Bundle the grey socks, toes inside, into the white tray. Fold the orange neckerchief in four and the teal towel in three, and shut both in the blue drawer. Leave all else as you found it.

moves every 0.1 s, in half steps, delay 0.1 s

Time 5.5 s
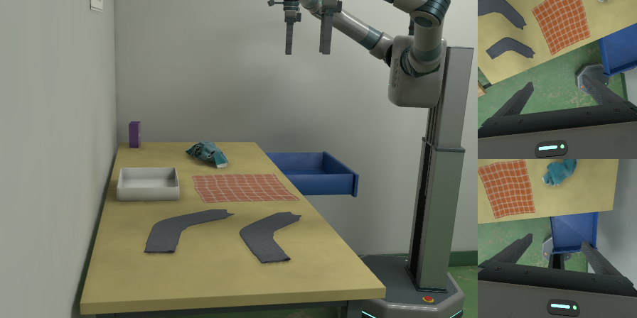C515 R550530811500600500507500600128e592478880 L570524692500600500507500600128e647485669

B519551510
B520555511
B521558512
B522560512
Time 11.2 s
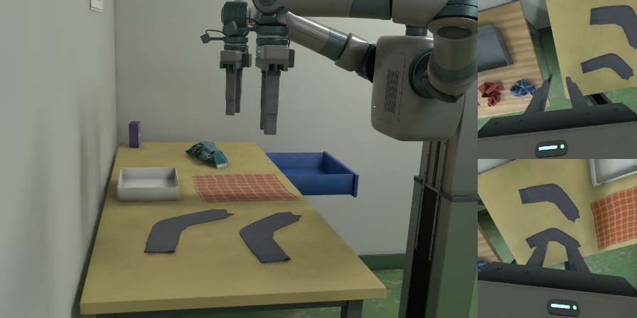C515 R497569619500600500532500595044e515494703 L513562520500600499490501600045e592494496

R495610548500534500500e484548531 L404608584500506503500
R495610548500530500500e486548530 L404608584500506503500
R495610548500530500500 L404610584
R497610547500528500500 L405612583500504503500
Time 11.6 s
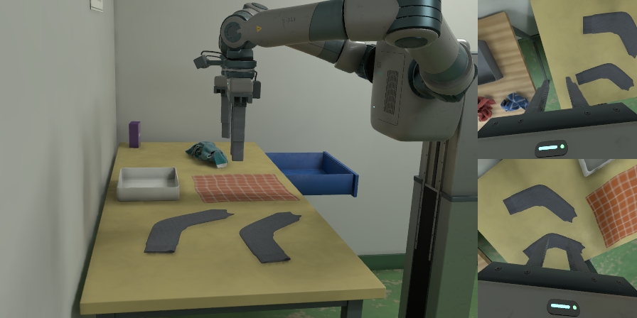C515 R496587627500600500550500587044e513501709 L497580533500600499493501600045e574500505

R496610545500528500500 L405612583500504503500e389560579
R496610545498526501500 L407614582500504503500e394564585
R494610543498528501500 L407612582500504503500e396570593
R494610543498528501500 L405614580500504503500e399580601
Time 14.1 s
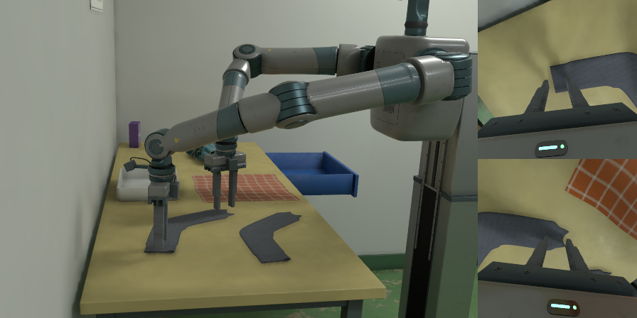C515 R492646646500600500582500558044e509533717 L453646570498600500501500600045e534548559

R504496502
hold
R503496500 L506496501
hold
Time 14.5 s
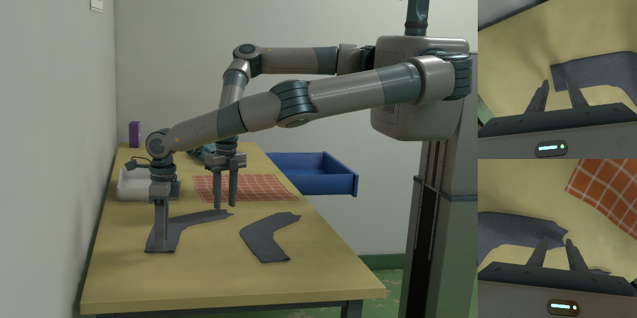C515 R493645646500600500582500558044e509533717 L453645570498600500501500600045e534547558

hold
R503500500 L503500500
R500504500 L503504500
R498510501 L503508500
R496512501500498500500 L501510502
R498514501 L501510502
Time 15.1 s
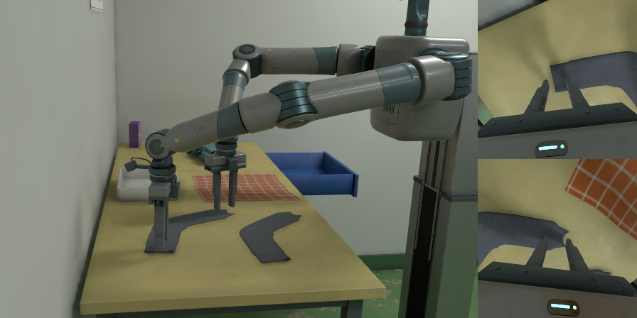C515 R492646646500600500582500558044e509534717 L453646570498600500501500600045e534549559

R500514500 L503512503
R501514502 L504512502
R501514502 L506512501
R501512502 L506512501
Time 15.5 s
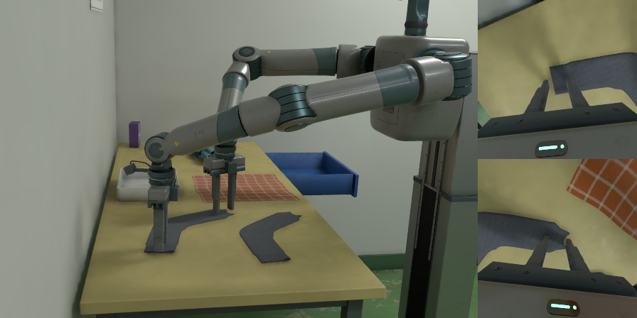C515 R492649646500600500581500558044e509536716 L453649570499600500501500600045e534551561

R503512500 L504512499
R503512500 L506512501
R503514500 L506512501
R503498500 L506496501
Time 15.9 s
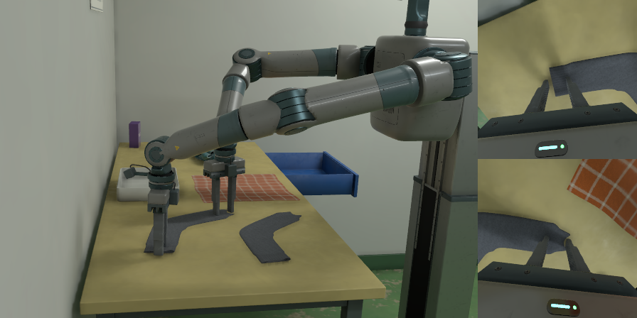C515 R492651646500600500581500558044e510537716 L452651570498600500501500600045e534553563

hold
hold
L506498501
hold
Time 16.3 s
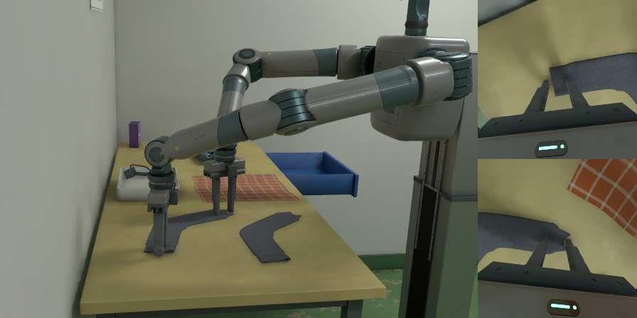C515 R492651646500600500581500558044e509537716 L452651570498600500501500600045e534553563

hold
R501498502500500500490 L506498501500500500460
R496500498500500500490 L506498508500500500460
R488502492500500500490 L507498518500500500490
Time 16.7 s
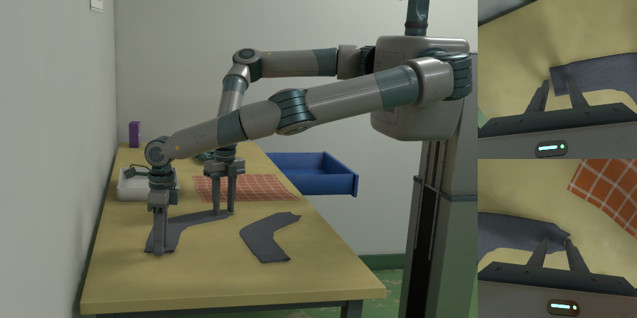C515 R492650646500600500581500558034e510537716 L452651570498600500501500600018e534553563

R483502486501500502490 L507498525500500500495
R478502482501500502490 L506500529
R483502486500500500490 L505500525
R490502490500500500490
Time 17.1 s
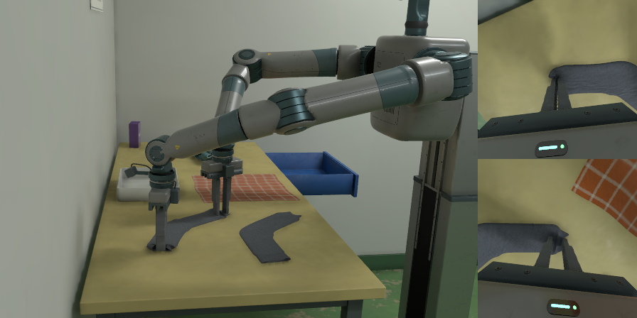C515 R489651644500600500581500558014e509538713 L453651574499600500501500600004e533553564

R497502497500500500493
hold
R502502499500500500495
hold
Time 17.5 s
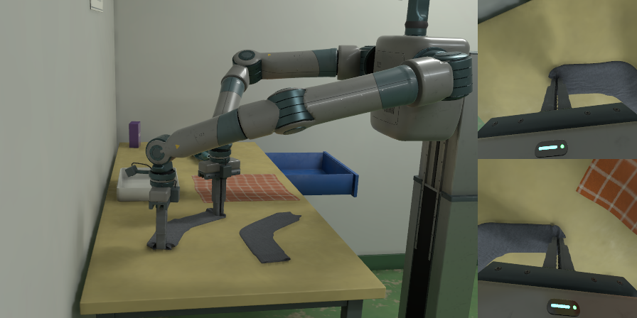C515 R488651643500600500581500558003e509538712 L452651575499600500501500600004e533553565

hold
hold
R506486501 L510484500
R510468502 L517466499498500501500
R517432502 L527430496
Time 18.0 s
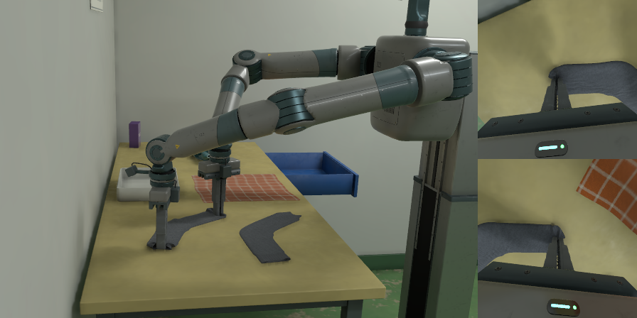C515 R488650643500600500581500558003e509537713 L453650576499600500501500600004e533551562

R527402501 L540400495e513408415
R544384503 L562384493e524388403
R562388506500498500500 L583386494500498500500e533390395
R576412507502492499500 L610408492502490499500e543398398
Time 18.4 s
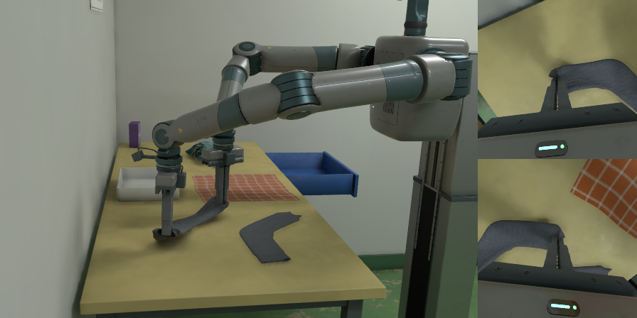C515 R492636644499600500581501558003e510525718 L459636575497600499501501600004e537534546

R583442507500484497500e506456516 L627436491500482497500e553422397
R589468507500478497500 L642466490502476496500e556438405
R590484509502478499500 L648484488502474496500e557454412
R594496508500478500500 L650496488502474496500e558464419
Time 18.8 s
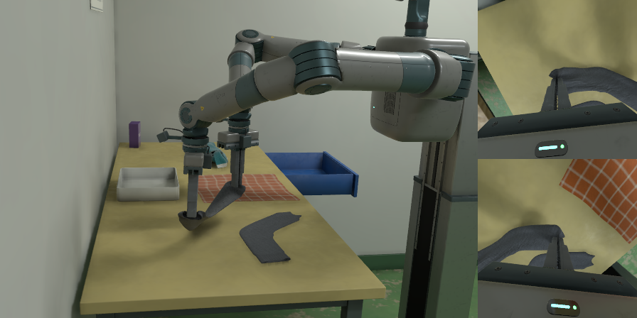C515 R505626644500600500576500565003e511519720 L478626573497600499492501600004e546521529

R597502508500478500500 L650502488502476496500e555470429
R598510505499478498500 L648510488502476496500e558496426
R598518503500480497500 L642520487502480496500e557518430
R596536497 L628538486500484497500e550538438
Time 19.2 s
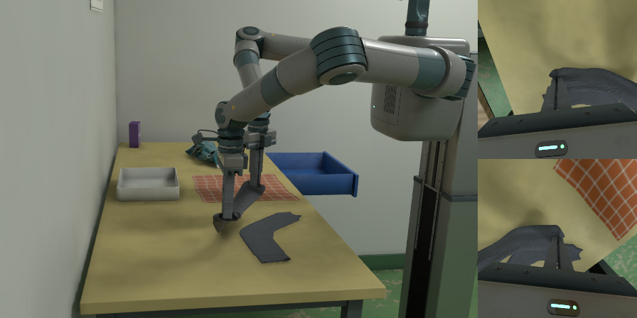C515 R520627645499600500568501573003e510519719 L501626571498600500479500598004e556518517

R593552491 L609554485e540542451
R584566488500498500500 L591566485e529552466
R574572489 L575572488
R560572492 L561570489e522568474
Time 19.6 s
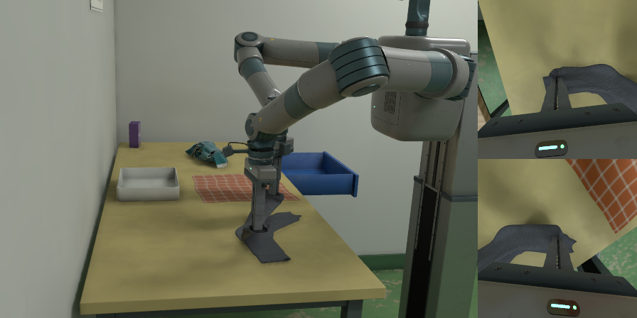C515 R534635644500600500565500576003e509527712 L519635569499600500474500596004e562525509

R551568492 L551566492
R537554495 L536554494
R527538496 L526538497
R514522499 L514522499
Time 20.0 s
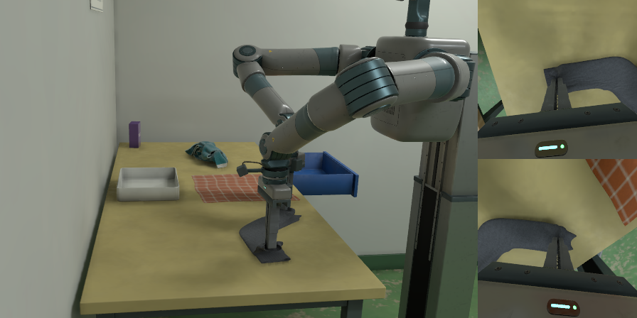C515 R542645642500600500565500576003e509536708 L526646567499600500474500596004e565533506

R508510501
hold
hold
hold
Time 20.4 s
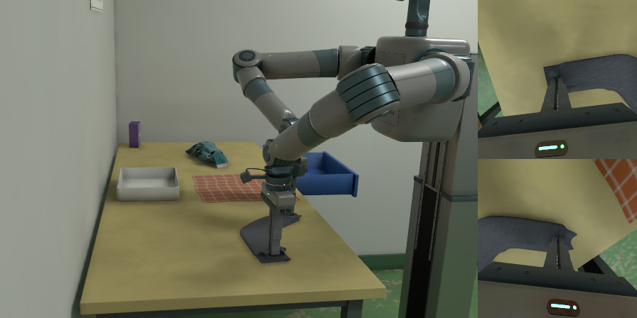C515 R543648642500600500565500576003e509538707 L527648567499600500473500596004e565534506

hold
hold
R501500504 L500498503
hold
hold
L500498503
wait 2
R501496502500500500540 L502492496500500500540
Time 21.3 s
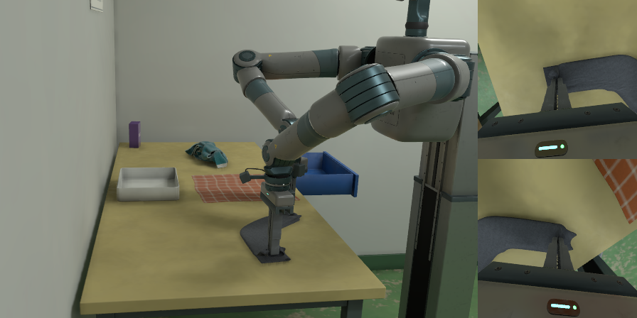C515 R543648642500600500565500576003e509538708 L527648567499600500473500596004e565534506

R503494503498500501540 L505482491
R504490505497498503540 L508454481
R506488508495498504523 L510424471502500499500
R509488511495498507500 L510390461
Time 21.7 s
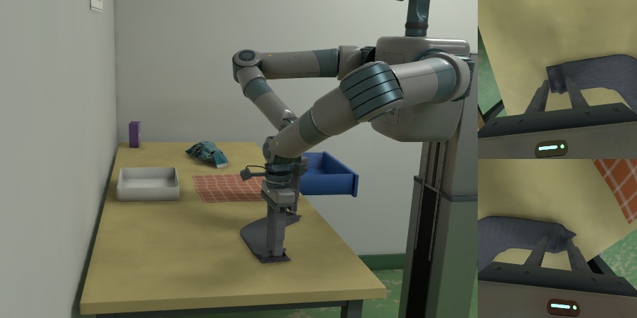C515 R543647643499600499564502576062e509537709 L528643564499600500474500596044e568531504

R512490511495500507500 L508372447e561426458
R513496513494500508500 L503368425499500498500
R513502513492500506500 L499376398
R514508514492500506500 L496394372
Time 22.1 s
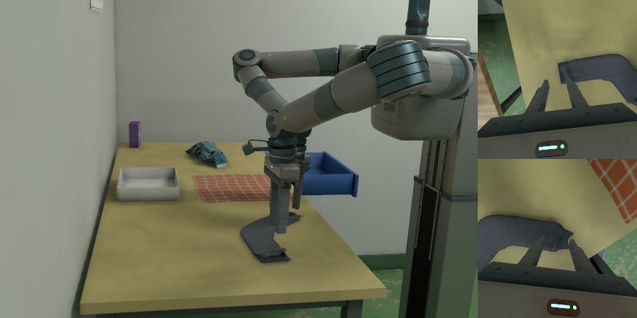C515 R545646644495600495564507576062e509538711 L528623553500600500474500596044e580520496

R512508511493500504500 L493406353
R509512508 L492414346e594480459
R506516508497500503500 L491416344e583482468
R505518506 L491418350e571484476
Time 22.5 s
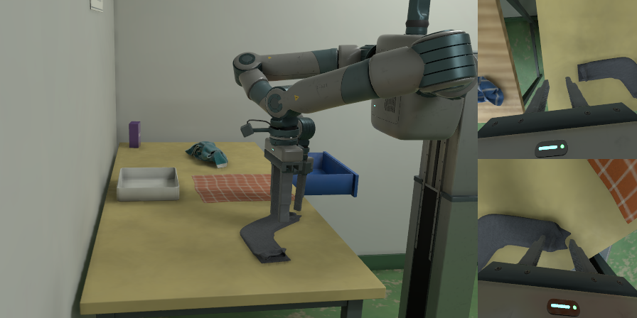C515 R546648646494599492564510576062e510542714 L526608529500600501474500596044e597516488

R502516506 L491422357e557490481
R501514504 L493436384e540492488
R501510502 L496454416
R501506502 L498472453
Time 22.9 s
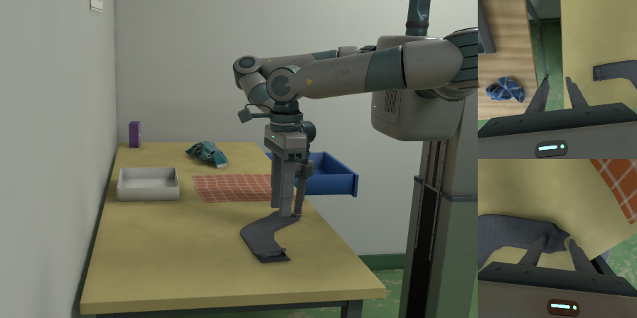C515 R546650646493599492564510576062e510544714 L525598509500600501474499596044e605514485

hold
L501494494
hold
hold
hold
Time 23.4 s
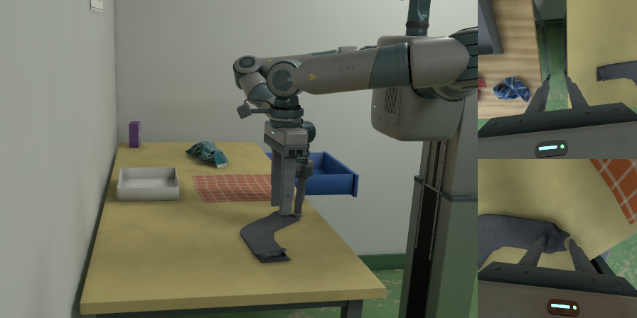C515 R546650646494600493564510576062e510543714 L525596506500600500474500596044e606514485

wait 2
R501504502498500501460
R497504497498500501460
R490504488498500501460
R482502478
R476500471
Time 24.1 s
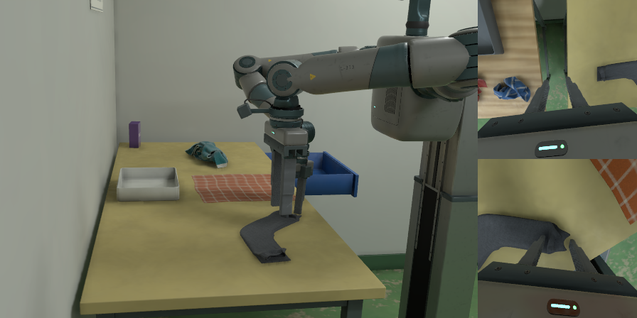C515 R545650645494600493564510576051e510543713 L525596506500600500474500596044e606514485

R481500477498500501460
R489498486498500501490
R495500494498500501494
R500500500500500500494
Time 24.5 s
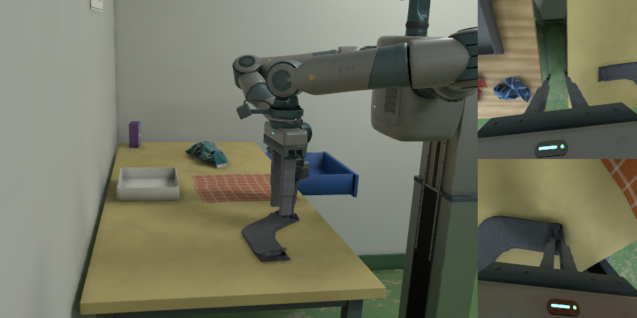C515 R543650642493599492564510576012e510543711 L525596506500600500474500596044e606514485

R501500502500500500495
hold
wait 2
R499488498502500499490
R494472492505500496500
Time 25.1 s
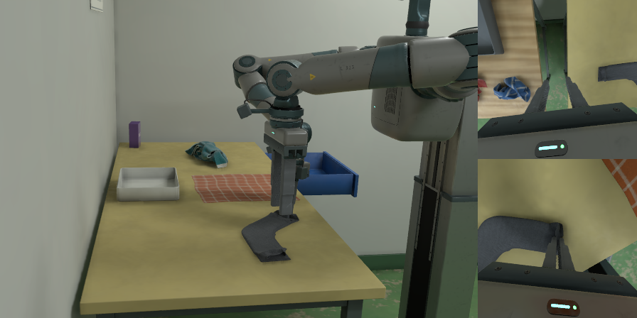C515 R543650641493599492564510576006e510543711 L525596506500600500474500596044e606514485

R483446483511500491500
R475426469514500489500
R461418452511500488500e496414451 Le496500501
R449426438508500491500e499428452
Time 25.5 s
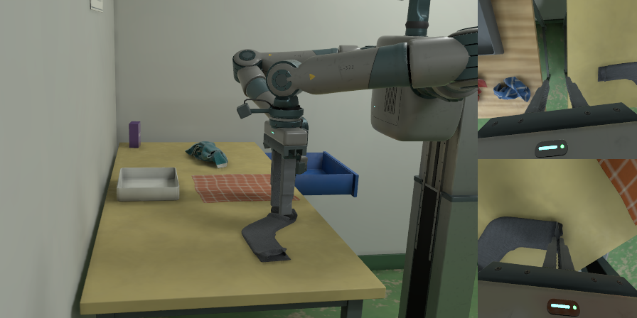C515 R539642638497600497564504576005e509532706 L525596506500600500474500596044e606514485

R439458426
R434496422
R440534430
R452556444
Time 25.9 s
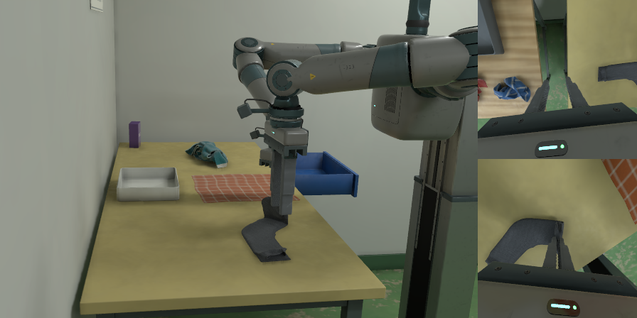C515 R530636626501600500564499576005e509529697 L525596506500600500474500596044e606514485

R468554464
R484544480
R494526492
hold
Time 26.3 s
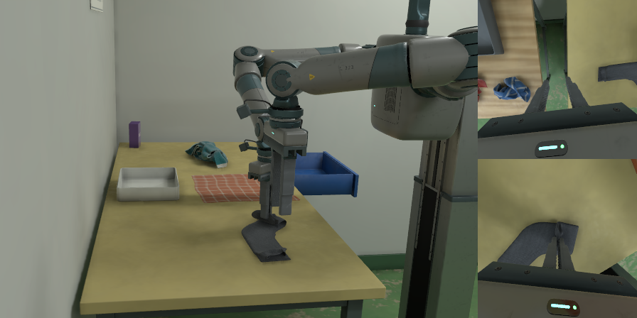C515 R524645620501600500565499576005e510536693 L525596506500600500474500596044e606514485

hold
hold
hold
R499492498500500500540
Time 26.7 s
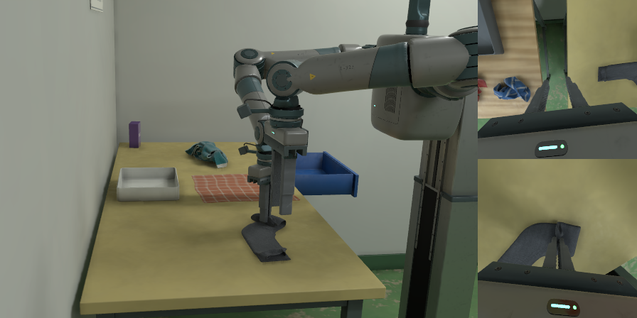C515 R524646620500600500564500576005e510536693 L525596506500600500474500596044e606514485

R496484495501500502540
R501458502500500503540
R511442514498500504522
R529456536489500512500
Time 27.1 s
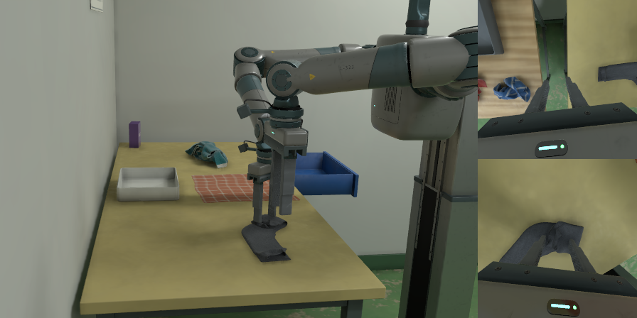C515 R524641620499600500564501576067e509533693 L525596506500600500474500596044e606514485

R542492551478500518500
R540536545480500516500e496524552
R526562528
R512562508
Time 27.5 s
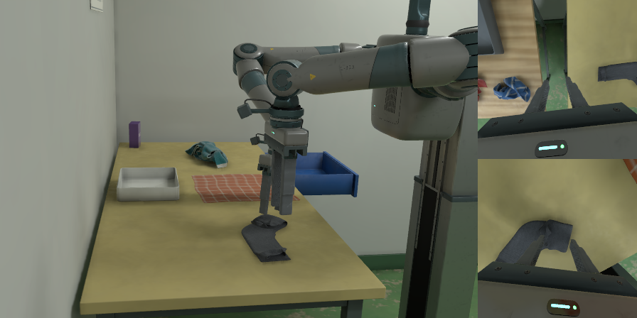C515 R529643626491599490564513576067e509534701 L525596506500600500474500596044e606514485

R503550500
R502530499
R501514502
hold
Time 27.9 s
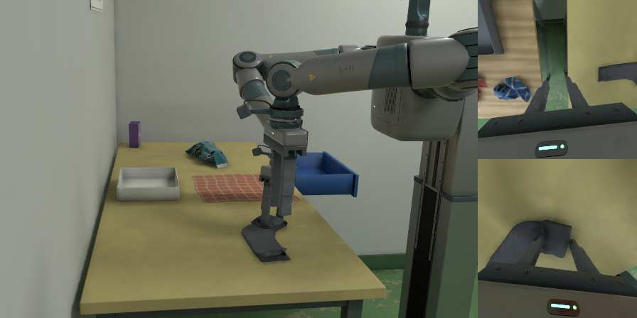C515 R529650626491599490564514576067e509539700 L525596506500600500474500596044e606514485

hold
hold
hold
R499500498500500500460
R490500490500500500460
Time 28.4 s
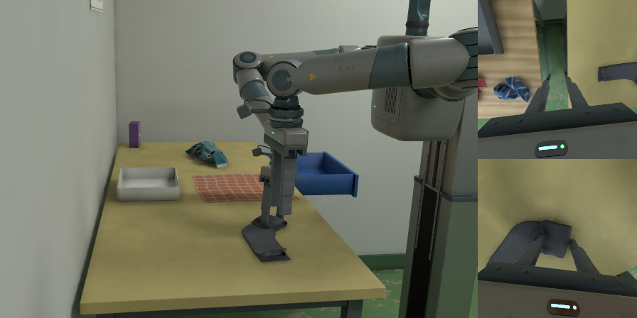C515 R529650626491599490564514576056e509539701 L525596506500600500474500596044e606514485

R484500480500500500460
R480500475500500500490
R482500478500500500490
R487502487500500500491
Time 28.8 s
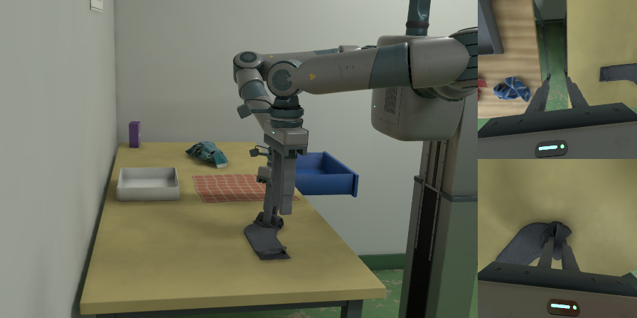C515 R527649622491599490564514576014e509539698 L525596506500600500474500596044e606514485

R493502495500500500493
R497502500500500500494
R501502502500500500495
R501502502500500500495
R501502502500500500495
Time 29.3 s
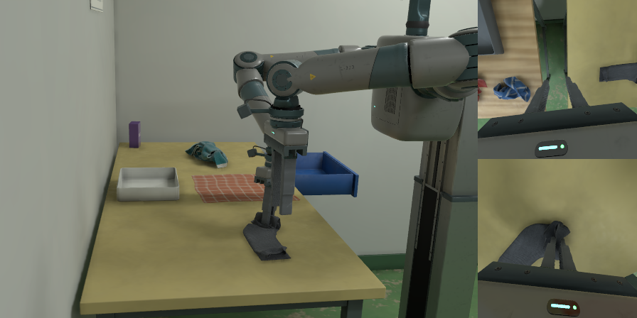C515 R526649621491599490564514576009e509539698 L525596506500600500474500596044e606514485

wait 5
R497490500502496499500
R493474495505492496500
R485450484511480491500
R478430474515470487500
R475420461515456487500
